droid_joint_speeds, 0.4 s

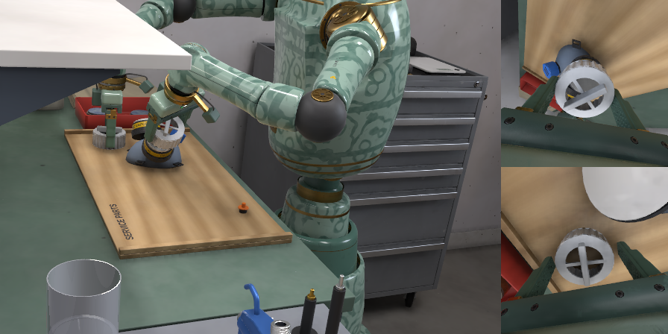R joints 94 4 -109 61 -109 84 -147, 559 -25 33, 0 0 -100, 0 100 0, 97. L joints 59 59 -56 117 -113 79 151, 450 173 121, 10 -57 -82, 83 50 -24, 78. Torso joints 305. Base. Camera 631 1540 570, -25 -90 -35, -97 23 11

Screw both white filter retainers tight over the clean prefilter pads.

[-0.01, 0.00, 0.00, -0.01, 0.00, 0.00, -0.01, 0.41, 0.00, 0.00, 0.00, 0.00, 0.00, 0.00, 0.00, 0.41, 0.000, 0.000, 0.000, 0.000]
